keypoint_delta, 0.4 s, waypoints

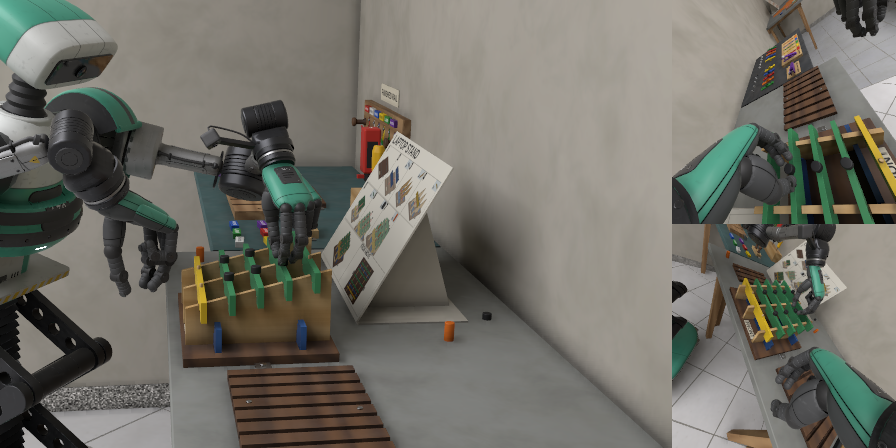R -246 372 1210, 0 100 0, 65 0 76, 22, tips 15 28 124, 24 65 126, 6 65 125, -10 40 66, -21 39 60. L -72 395 1462, -1 100 -1, -50 0 86, 20, tips 14 -29 124, 23 -64 125, 6 -64 125, -10 -41 58, -22 -41 53. Base. Camera 531, 1 23 97, 100 -3 0

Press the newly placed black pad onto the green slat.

R500499499496501499502501505t500500500i500501500m500500500r500500499l500500500 L499494519497501503502501495t500501500i500498500m501498500r500501506l500501505 B500500500
